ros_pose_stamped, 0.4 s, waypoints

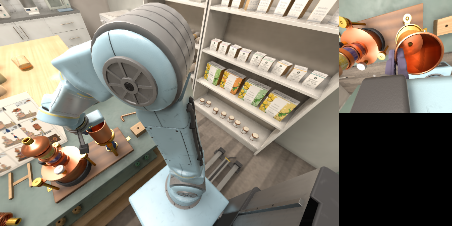R 428 203 211, 34 0 -94, 0 -100 0, 4. Base. Camera 0 134 643, 51 -43 -75, -65 -76 0
pose: {position: {x: 0.4280, y: 0.2034, z: 0.2114}, orientation: {x: 0.985, y: 0.001, z: 0.171, w: 0.001}}
gripper: {position: 0.0042}
base: {forward: 0.0000, left: 0.0000, turn_left: 0.000}

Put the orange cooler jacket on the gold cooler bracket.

pose: {position: {x: 0.4355, y: 0.2021, z: 0.1945}, orientation: {x: 0.984, y: 0.002, z: 0.180, w: 0.007}}
gripper: {position: 0.0000}
